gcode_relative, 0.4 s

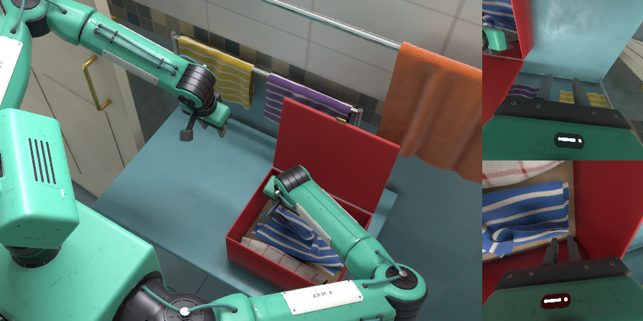R 585 -162 65, 20 24 -95, -6 97 23, 19. L 572 31 283, 25 0 -97, 0 100 0, 40. Base. Camera -87 -480 1328, 48 31 -82, 53 -85 -1

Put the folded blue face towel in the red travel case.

T1 G91 G1 X-1.3 Y-15.2 Z20.2 A-3.0 B1.5 C-0.5 S26.6
